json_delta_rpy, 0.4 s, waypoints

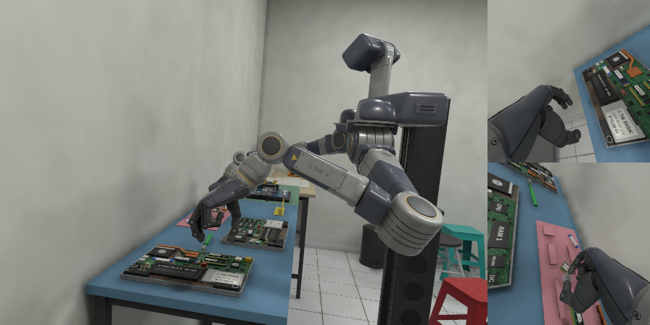R 594 -244 41, 2 0 -100, 62 79 1, 6, tips 18 31 106, 18 61 108, 7 45 65, -10 42 58, -22 41 52. L 434 426 152, 0 0 -100, -98 -20 0, 52, tips 15 -13 124, 24 -80 125, 7 -80 125, -10 -40 66, -22 -39 60. Base. Camera 260 1132 404, 17 -98 -11, -98 -18 7

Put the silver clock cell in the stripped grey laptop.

{"right": {"position": {"x": -86.2, "y": 29.6, "z": -0.5}, "rotation": {"roll": 2.2, "pitch": 0.1, "yaw": -26.9}, "grip": 0.00, "thumb": {"thumb_x": 0.3, "thumb_y": 2.0, "thumb_z": -1.4}, "index": {"index_x": 0.9, "index_y": -5.3, "index_z": -2.4}, "middle": {"middle_x": 0.0, "middle_y": 0.1, "middle_z": 0.0}, "ring": {"ring_x": -0.2, "ring_y": 0.2, "ring_z": -0.1}, "little": {"little_x": 0.6, "little_y": -0.8, "little_z": 0.5}}, "left": {"position": {"x": -0.1, "y": 0.2, "z": 0.0}, "thumb": {"thumb_x": 0.0, "thumb_y": 0.6, "thumb_z": 0.0}, "ring": {"ring_x": -0.1, "ring_y": 0.1, "ring_z": 0.0}, "little": {"little_x": 0.2, "little_y": -0.5, "little_z": 0.1}}, "base": {"forward": -0.2, "left": 0.0, "turn_left": 0.0}}
